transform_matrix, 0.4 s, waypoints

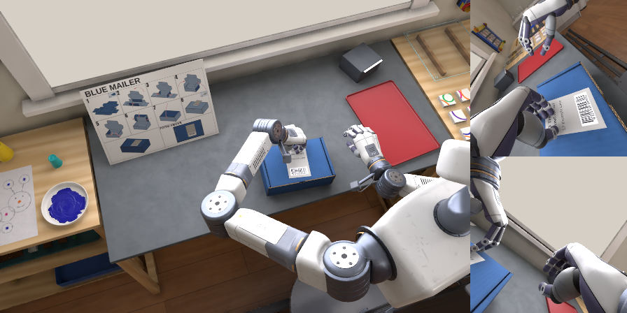R 442 -144 148, 69 -11 -72, 71 -9 70, 19, tips 15 29 125, 21 64 125, 4 63 125, -12 64 121, -27 67 109. L 514 27 92, 1 0 -100, 7 100 0, 21, tips 15 -29 124, 21 -65 125, 4 -65 125, -12 -66 122, -27 -67 109. Base. Camera 20 509 1349, 40 -21 -89, -47 -88 0
right matrix: 0.136 0.711 0.690 0.442 0.991 -0.086 -0.106 -0.144 -0.016 0.698 -0.716 0.148; gripper: 0.019; thumb: 0.015 0.029 0.125; index: 0.021 0.064 0.125; middle: 0.004 0.063 0.125; ring: -0.012 0.064 0.121; little: -0.027 0.067 0.109
left matrix: -0.997 0.072 0.005 0.514 0.072 0.997 0.001 0.027 -0.005 0.002 -1.000 0.092; gripper: 0.021; thumb: 0.015 -0.029 0.124; index: 0.021 -0.065 0.125; middle: 0.004 -0.065 0.125; ring: -0.012 -0.066 0.122; little: -0.027 -0.067 0.109
base: 0.000 0.000 0.000

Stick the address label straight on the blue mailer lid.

right matrix: 0.107 0.781 0.615 0.468 0.994 -0.082 -0.069 -0.199 -0.003 0.619 -0.785 0.151; gripper: 0.020; thumb: 0.014 0.028 0.125; index: 0.022 0.064 0.125; ring: -0.012 0.065 0.122; little: -0.028 0.066 0.109
left matrix: -0.997 0.072 -0.001 0.461 0.072 0.997 0.003 0.043 0.001 0.003 -1.000 0.100; middle: 0.004 -0.066 0.125; little: -0.028 -0.068 0.109
